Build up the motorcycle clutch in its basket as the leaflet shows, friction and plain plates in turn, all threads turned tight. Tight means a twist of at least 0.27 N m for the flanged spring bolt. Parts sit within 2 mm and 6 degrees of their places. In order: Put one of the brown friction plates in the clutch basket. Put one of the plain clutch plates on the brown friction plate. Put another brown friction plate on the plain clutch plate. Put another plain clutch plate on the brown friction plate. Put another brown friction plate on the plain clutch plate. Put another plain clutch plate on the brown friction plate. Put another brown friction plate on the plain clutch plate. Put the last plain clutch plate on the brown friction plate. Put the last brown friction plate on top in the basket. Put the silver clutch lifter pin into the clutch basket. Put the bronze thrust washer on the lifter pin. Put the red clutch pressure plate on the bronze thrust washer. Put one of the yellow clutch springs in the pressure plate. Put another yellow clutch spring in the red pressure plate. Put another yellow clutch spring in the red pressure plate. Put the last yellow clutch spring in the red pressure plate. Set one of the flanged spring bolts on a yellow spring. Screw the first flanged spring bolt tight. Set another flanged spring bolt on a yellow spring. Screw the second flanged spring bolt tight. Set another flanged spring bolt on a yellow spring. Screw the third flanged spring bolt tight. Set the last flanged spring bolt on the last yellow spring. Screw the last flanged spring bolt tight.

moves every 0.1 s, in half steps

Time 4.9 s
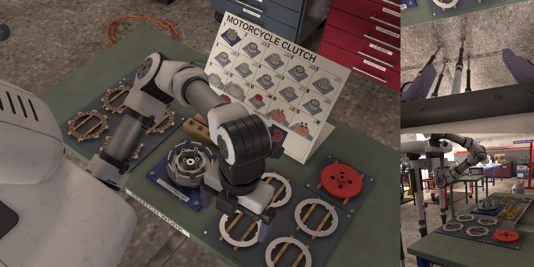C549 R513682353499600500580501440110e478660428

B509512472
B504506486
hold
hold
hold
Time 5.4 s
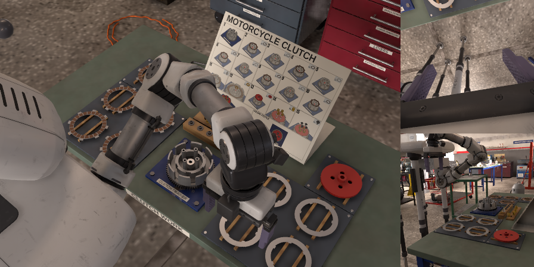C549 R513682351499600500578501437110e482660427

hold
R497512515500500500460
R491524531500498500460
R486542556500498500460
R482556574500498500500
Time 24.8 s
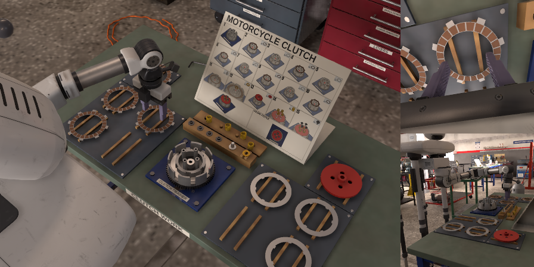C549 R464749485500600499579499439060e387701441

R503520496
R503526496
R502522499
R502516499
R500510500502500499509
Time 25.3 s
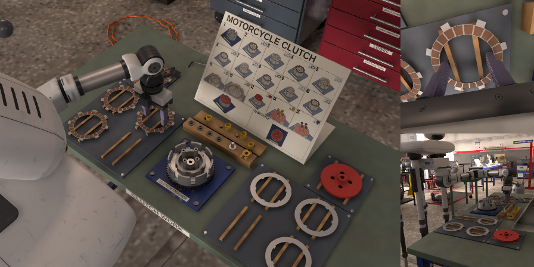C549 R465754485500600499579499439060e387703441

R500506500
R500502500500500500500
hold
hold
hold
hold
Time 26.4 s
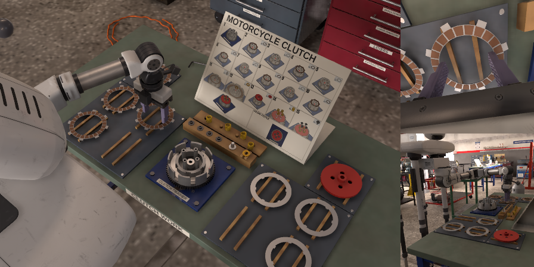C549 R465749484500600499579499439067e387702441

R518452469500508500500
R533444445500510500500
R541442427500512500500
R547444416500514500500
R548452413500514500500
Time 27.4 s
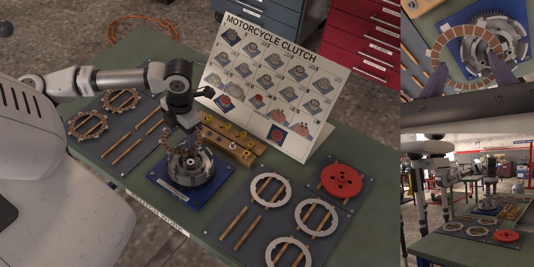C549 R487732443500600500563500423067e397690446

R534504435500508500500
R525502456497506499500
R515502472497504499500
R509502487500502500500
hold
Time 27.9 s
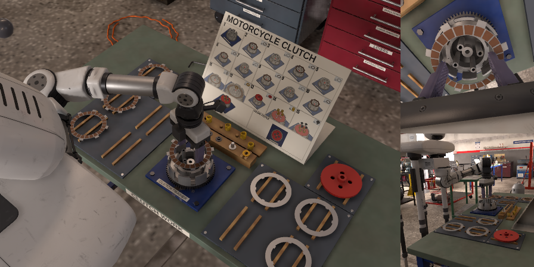C549 R492733434500600500560500420067e404688448

hold
hold
R498510501
R498520501
R500526500
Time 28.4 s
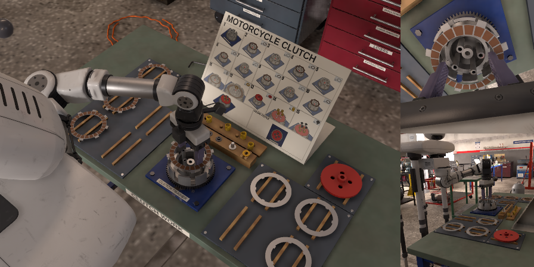C549 R492736434500600500560500420067e404689448

R500526500
R500524500
R500520500
R500516500
R500514500
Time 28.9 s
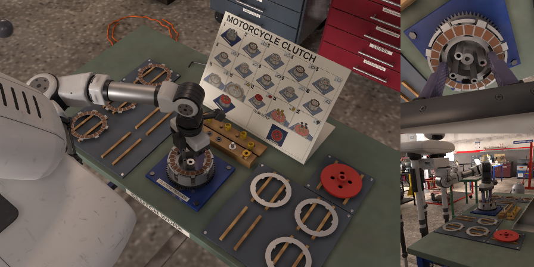C549 R492741434500600500560500420067e403692449

R500510500
R500506500
hold
hold
R500500500500500500495
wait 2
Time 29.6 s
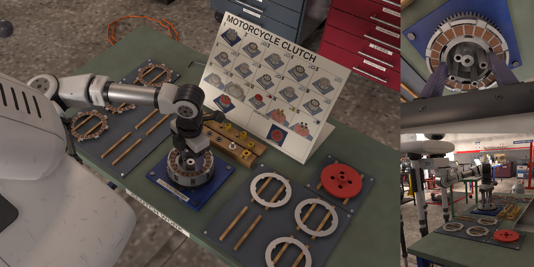C549 R492743434500600500560500420067e403693449

hold
hold
hold
hold
hold
R500476500
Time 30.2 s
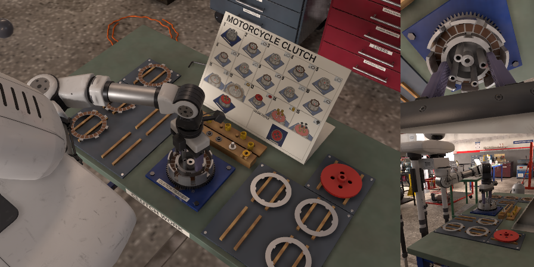C549 R492742434500600500560500420062e403693449

R500452500
R500440500
R504446498
R526466494500498500500
R553488484500494500500
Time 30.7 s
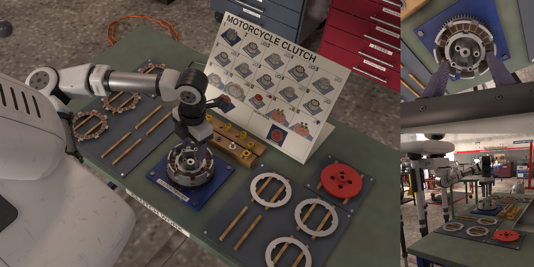C549 R495730433500600500561500421062e406687449

R579502478500490500500e581474517
R594506472500488500500
R599512470500488500500
R599520470499488498500
R598528468499488498500
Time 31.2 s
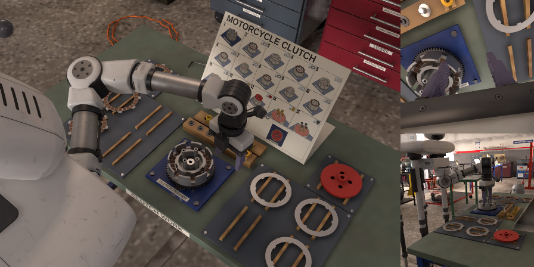C549 R520733426500600499569500428062e431682453

R596532469499488498500
R597534471502488499500
R595536472502488499500
R583540473499490498500
R568544479499492498500
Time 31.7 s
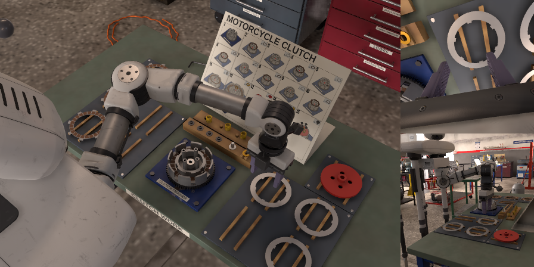C549 R543743419499600499576500435062e457684451

R541542488501494497500
R518532495501494497500
R504518500
hold
hold
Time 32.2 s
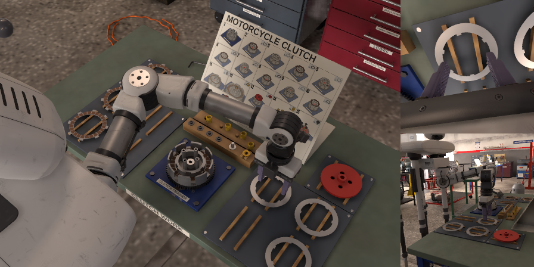C549 R547749418500600500578499438062e463688450

hold
R498510501
R498522501
R498526501
R498524501
R498518501
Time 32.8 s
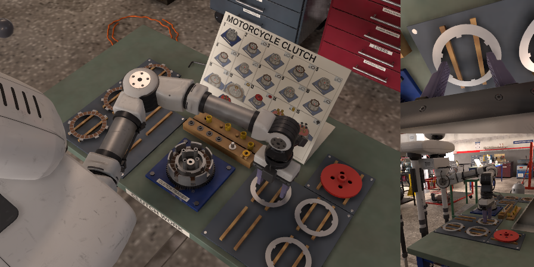C549 R547753418501600499578499438062e463690450

R500512500500500500506
hold
hold
hold
hold
R500496500
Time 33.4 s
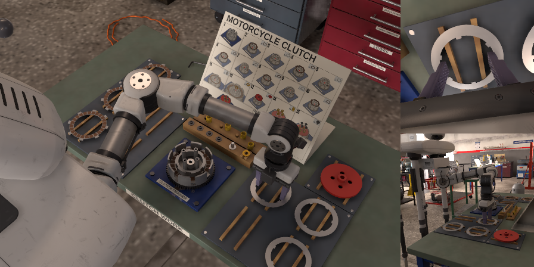C549 R547755418501600499578499438066e463691451

R500490500
R500480500
R496470502
R482458505500494500500
R465450511500488500500
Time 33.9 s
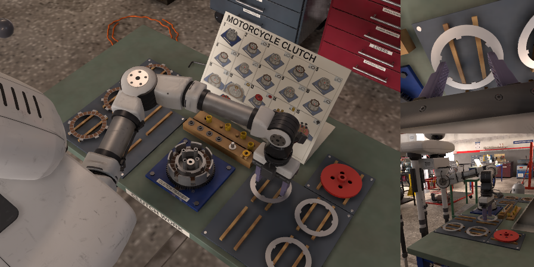C549 R545749418501600500579499439066e461687450

R440444519500482500500
R419444526498478501500
R406444528498476501500
R405450528498476501500
R401466530501476502500
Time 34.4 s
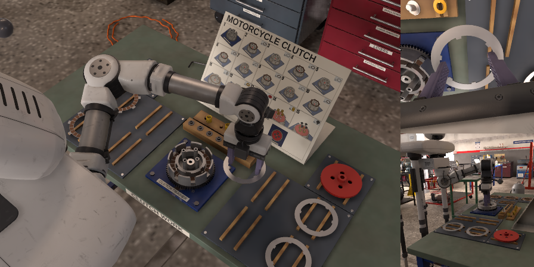C549 R525734424501600499589499455066e439680452

R396482533501476502500
R395496531498478501500
R398502529498478501500e391502479
R413504527499480503500e405500477
R430502522501484502500
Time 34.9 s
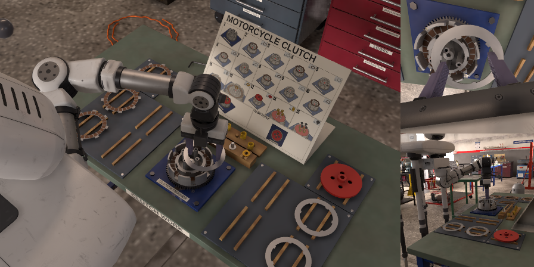C549 R499733432500600499597499474066e410679448

R452502516500490500500
R469502509500494500500
R484502504
hold
R500500500
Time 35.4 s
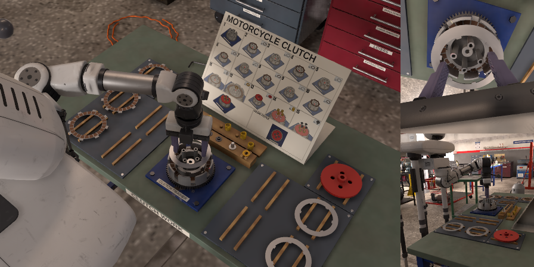C549 R492733434501600500598499479066e402680445

hold
R500502500
R500510500
R500518500
R502524499500498500500
R502528499
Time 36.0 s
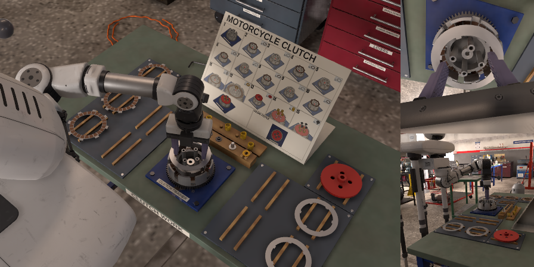C549 R492736434500600500598500480066e402681446

R500526500
R500520500
R500516500
R500514500
R500510500
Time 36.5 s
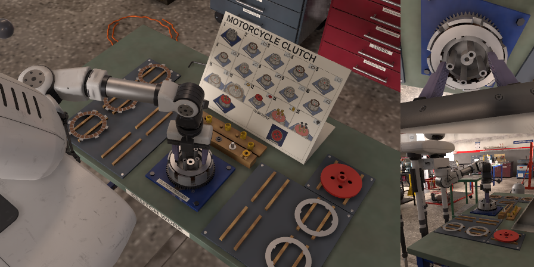C549 R492742434500600500598500480066e402684446

hold
R500502500
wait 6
R500498500500500500495
hold
hold
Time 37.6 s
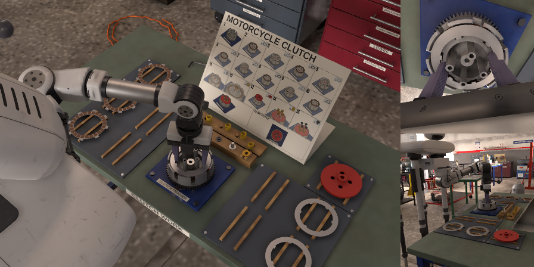C549 R492742434500600500598500480066e402684446

hold
hold
hold
hold
hold
R500478500
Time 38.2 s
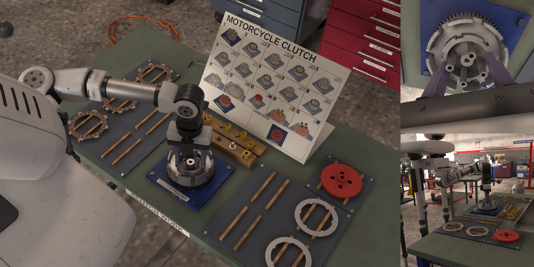C549 R492742434500600500598500480061e402684446

R500454500
R500440500
R495446503
R472466516500492500500
R447488532500480500500
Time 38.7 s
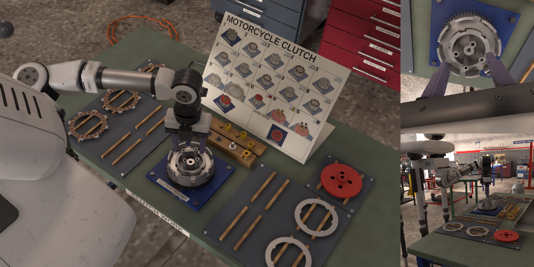C549 R490730435500600500598500482061e400679444

R422500544500472500500
R407504554498466501500
R399510558498464501500e413512443
R397516557501464502500
R398520556501464502500
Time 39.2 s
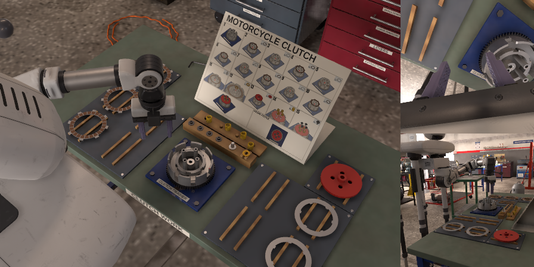C549 R466732449500600499599500512061e378683431

R398520556501464502500
R398520556501464502500
R399520554500464500500
R399520554500464500500
R398520556501466502500
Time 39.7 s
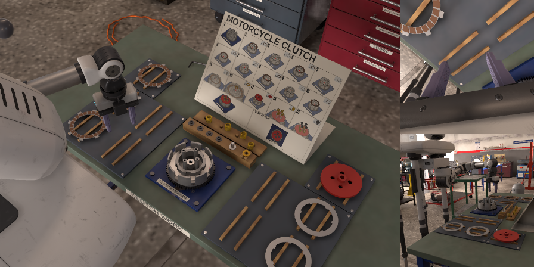C549 R440737464501600499590500544061e363688416

R398520556499466503500
R402522554499464503500
R408526549501466502500
R421532543501470502500
R449534528500476500500
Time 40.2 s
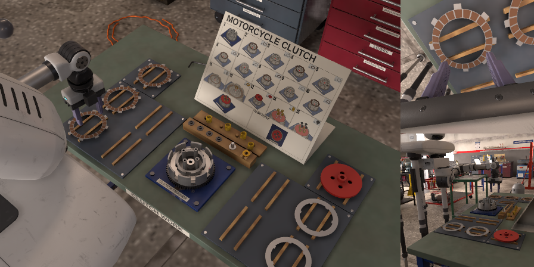C549 R415744477500600499573501569061e358692409

R476532515500484500500
R493520504
hold
hold
hold
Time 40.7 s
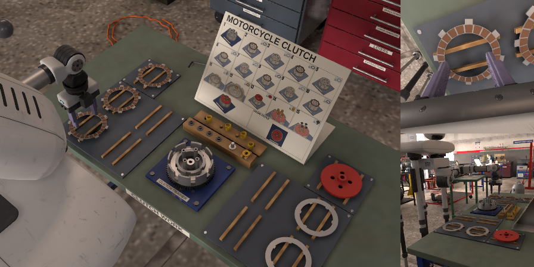C549 R412748479500600499568501574061e357694409

R504512498
R506522499502500499500
R506526499
R502522499
R500516500
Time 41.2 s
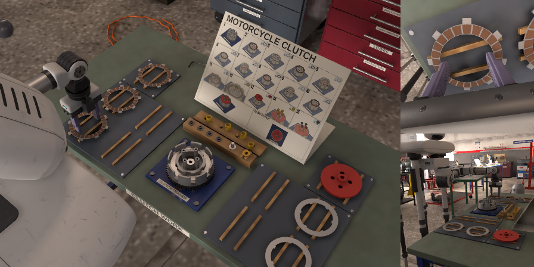C549 R413753479501600499568500574061e357697409

R500510500500500500509
hold
R500502500
hold
R500500500
R500496500
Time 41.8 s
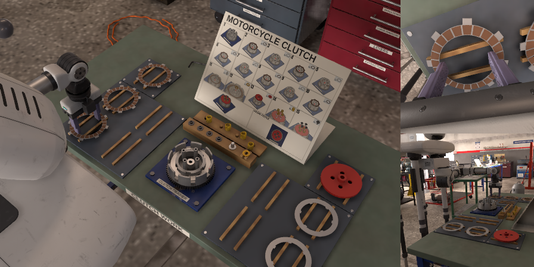C549 R413754479501600499568500574067e357697409

R500492500
R500480500
R504470498
R518464491500504500500
R535462480500508500500
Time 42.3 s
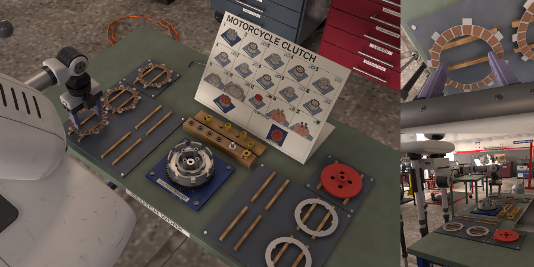C549 R415748477501600499569500572067e357695409

R560466467500512500500
R581470456500514500500
R592472451500516500500
R591472449500516500500
R591472449500516500500
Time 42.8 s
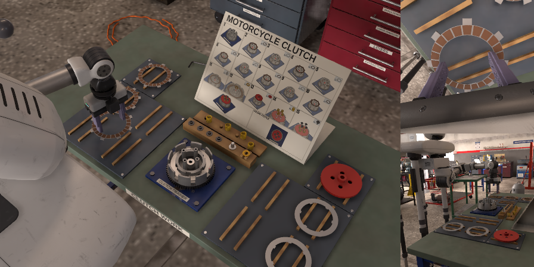C549 R437740465500600500578500563067e362689414

R591474449499516498500
R592474451499516498500
R592474451499516498500
R593474448499516498500
R591478449500516500500
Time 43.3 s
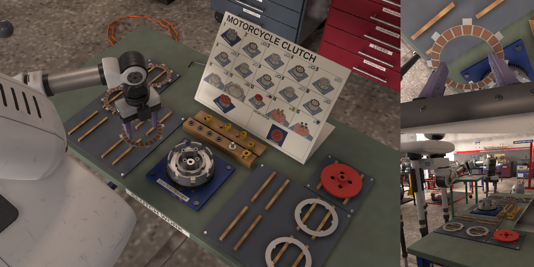C549 R461733452500600500586500551067e373683426

R593488448500516500500e566470550
R594496447499516498500
R591502449499516498500
R585504450499516498500
R575504457499512498500
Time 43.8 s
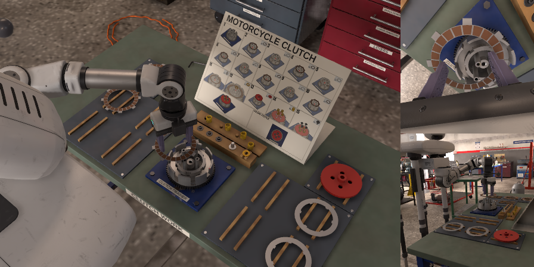C549 R484733439500600499593500537067e392677439

R559504466500510500500
R542502476500508500500
R526500485
R512500494499502498500
hold
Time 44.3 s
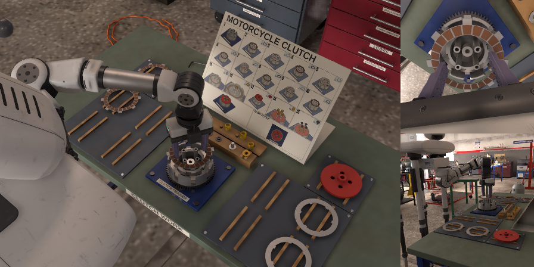C549 R492733434500600499594500533067e402675443

hold
hold
R500510500
R500520500
R500526500
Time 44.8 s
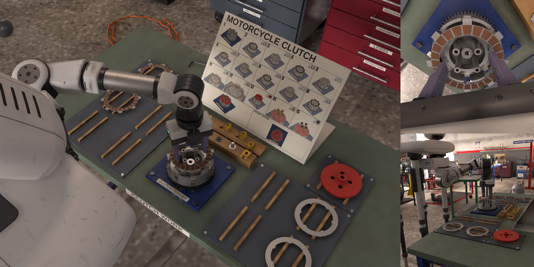C549 R492736434500600499594500533067e402676444

R498526501501500502500
R500524500
R500522500
R500518500
R500514500
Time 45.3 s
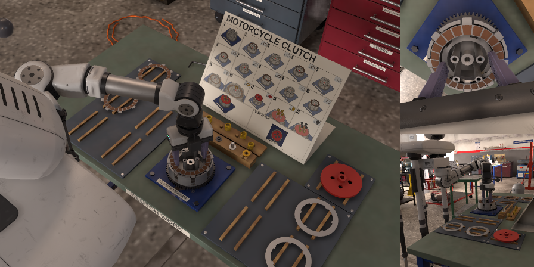C549 R492742434500600499594501533067e402679445

R500508500
R500506500
hold
hold
R500500500500500500495
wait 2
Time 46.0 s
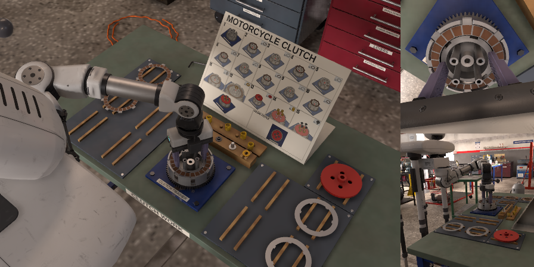C549 R492743434500600499594501533067e403679445

hold
hold
hold
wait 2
R500476500
R500452500
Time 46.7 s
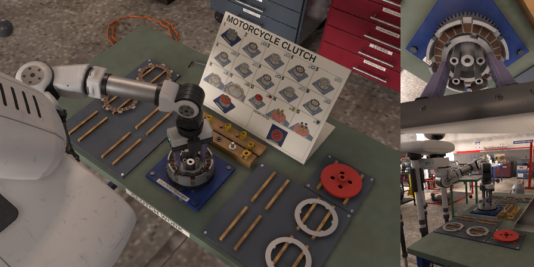C549 R492741434500600499594501533062e403679445

R500440500
R503446496
R520466478500496500500e525502510
R542488454500490500500e552510523
R563502434498488501500e579500527
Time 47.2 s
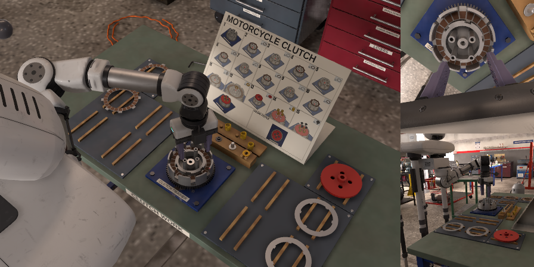C549 R496730430500600500593501536062e408676446

R573504422499486498500e597502527
R577508414499484498500e608504523
R577514414499482498500e613498514
R576520416500482500500e620512511
R575520414500484500500e621514504
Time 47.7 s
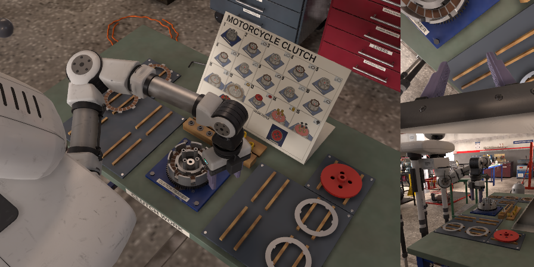C549 R515733408499600499587501550062e436676451

R575522414499484498500
R575520414499484498500
R575520414499484498500
R576520416499484498500e615524470
R576520416499484498500e613534467
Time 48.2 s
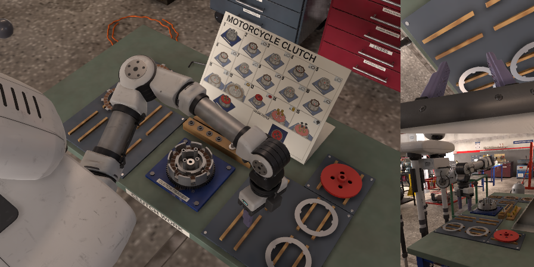C549 R535738386499600499578501562062e467677445

R574522417499484498500e605520455
R568526423501484497500e591506449
R558532432501486497500
R539534458499490498500
R518532482499494498500
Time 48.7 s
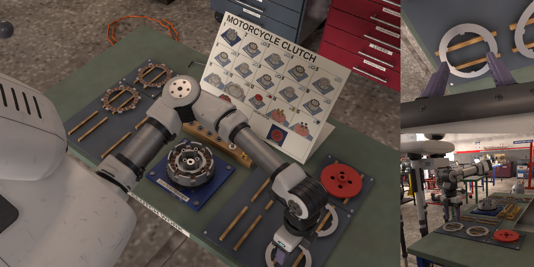C549 R551746368500600499570501572062e490682434

R504520495
hold
R500502500500500500500
hold
R499502503
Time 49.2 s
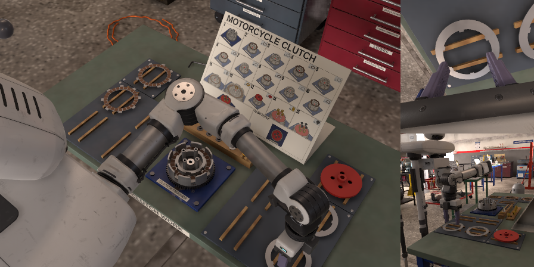C549 R552749367500600499569501573062e491683433

R497510504
R497520504500498500500
R497524504
R499522503500498500500
R499518503
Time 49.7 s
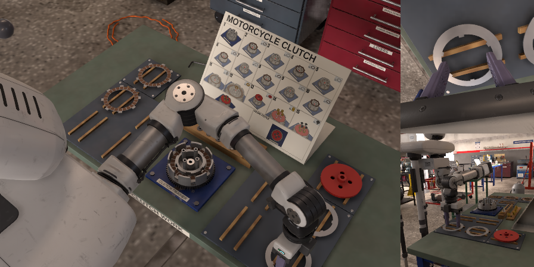C549 R551753368500600499568501573062e491685434

R500512500500500500506
hold
hold
hold
hold
R500496500
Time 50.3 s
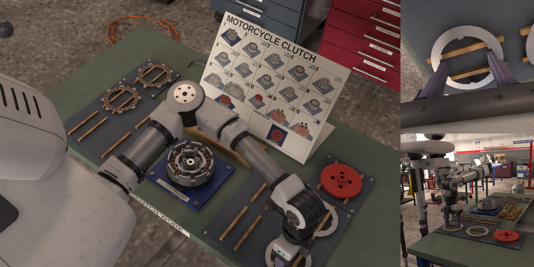C549 R551755368500600499568501573065e491686434

R500490500
R500480500
R497472504
R485464519500508500500
R469458536500518500500
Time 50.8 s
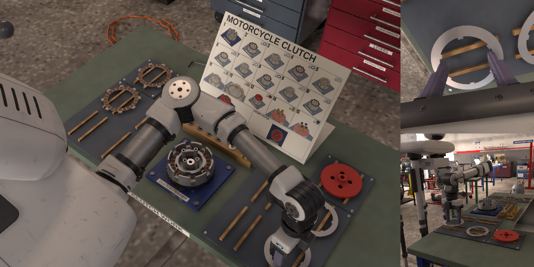C549 R549748371500600499571501571065e488683435

R447460559500526500500
R434466577501532502500
R425470586501534502500
R425470586500536500500
R424470584500536500500
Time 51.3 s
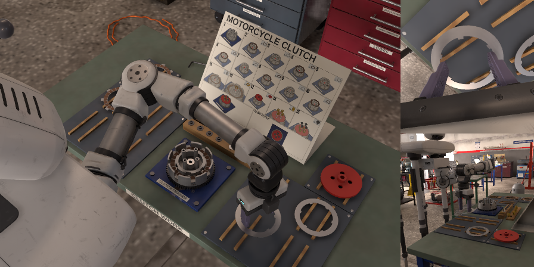C549 R531739391501600499588500547065e464681448

R423470586501534502500e389518534
R423470586501534502500
R423472586501536502500
R423480586501536502500
R421488587499534503500
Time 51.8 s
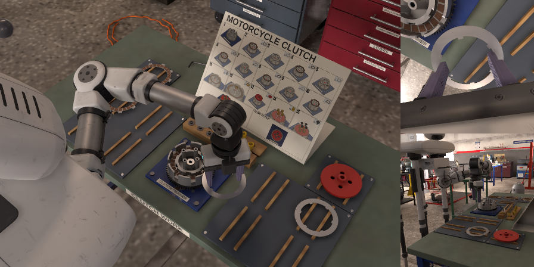C549 R511732413501600499599499516065e434687454

R421498587499534503500e383508490
R424504584501534502500e388504483
R432504573501528502500e407506480
R445504559501524502500e426494477
R462502544501516502500e447486480
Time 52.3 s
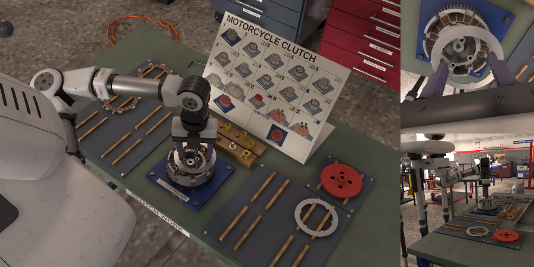C549 R494733432500600499600500490065e408689450

R476500528500510500500e469494487
R488502513500506500500
R496502505
hold
hold
R500512500
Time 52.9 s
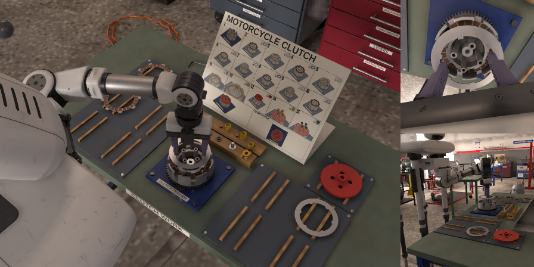C549 R491733434500600499599500487065e403688448

R501526502
R501532502
R503530501
R502526499
R500520500
